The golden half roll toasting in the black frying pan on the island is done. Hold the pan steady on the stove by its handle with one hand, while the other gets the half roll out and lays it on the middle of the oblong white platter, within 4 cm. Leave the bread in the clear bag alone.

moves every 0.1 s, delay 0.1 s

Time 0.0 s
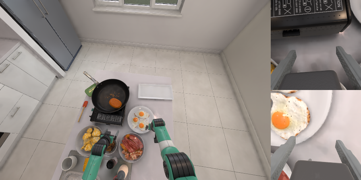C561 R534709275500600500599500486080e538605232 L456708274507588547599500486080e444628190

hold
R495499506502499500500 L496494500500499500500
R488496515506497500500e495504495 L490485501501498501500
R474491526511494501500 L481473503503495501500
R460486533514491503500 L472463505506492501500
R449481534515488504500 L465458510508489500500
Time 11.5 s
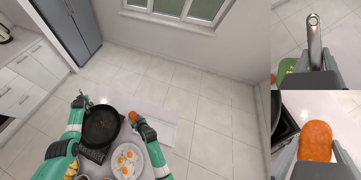C561 R501688293470579554590504544065e535629202 L401682332467576555582495557027e434612243

R553538486495507496500
R553538484495507496500
R553538482495507496500
R551537481495507496500
R548536480495507496500
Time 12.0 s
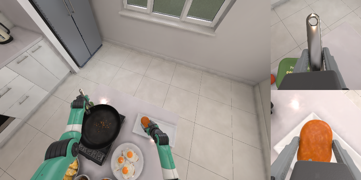C561 R524705286479584550594503535065e541630199 L401682332467576555582495557027e434612243

R541534481496506496500
R533531484496506497500
R524527487497505498500
R517523491497504498500
R510519493
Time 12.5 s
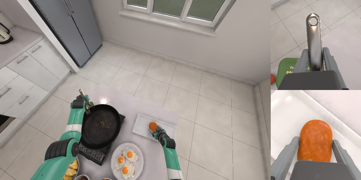C561 R540719278486588546596501527065e545630199 L401682332467576555582495557027e434612243

R506514496499502499500
R503509497
hold
hold
hold
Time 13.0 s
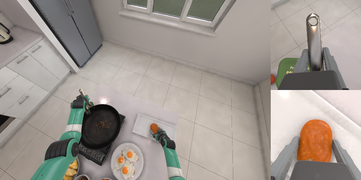C561 R542724277488588545597500525065e545629203 L401682332467576555582495557027e434612243

R500500500499500500515
hold
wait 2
L500500500500500500540
R501497499501500500500 L500500500500500500540
R502492497502500501500 L500500500500500500540
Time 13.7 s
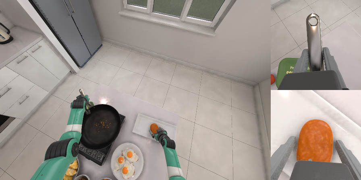C561 R542724277488589545597500525080e545629203 L401682332467576555582495557027e434612243

R504485493503500501500 L500500500500500500540
R505478491505501501500 L500499500500500500533
R505472487505501501500 L500494501501500501500
R504469485505500502500 L499487503503500502500
R504466483505500501500 L500477503505500504500
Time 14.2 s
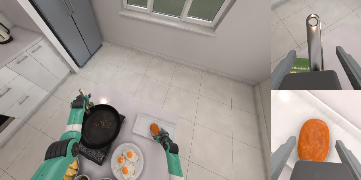C561 R543717274488586549597500524080e545632191 L401682332467576556582495557080e434612243

R503464482505500501500 L500468502507500505500
R502468483504500501500 L501461499508500505500
R501474486503499501500 L502458496509500505500
R501485492 L503462494508500505500
R500493496 L503470494506500504500
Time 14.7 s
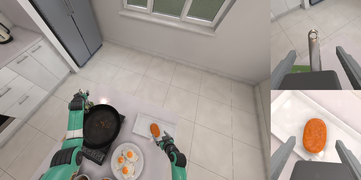C561 R544702267486583554597500524080e543634176 L402668333462568563583494556080e436619235

L501482496
hold
hold
hold
L500500500
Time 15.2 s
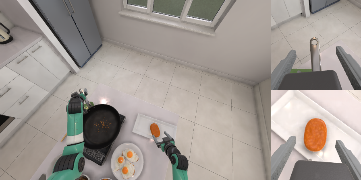C561 R544701265486582555597500525080e543634174 L402660331460563566583494556080e438622230

hold
hold
hold
hold
hold
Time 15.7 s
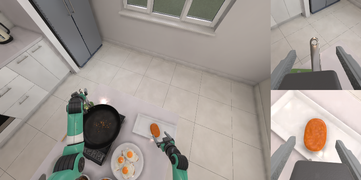C561 R544701265486582555597500525080e543634174 L402660331460563566583494556080e438622230

hold
hold
hold
hold
hold
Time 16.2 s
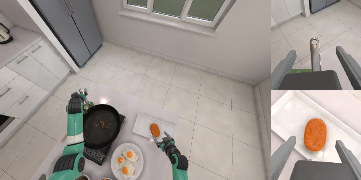C561 R544701265486582555597500525080e543634174 L402660331460563566583494556080e438622230

done
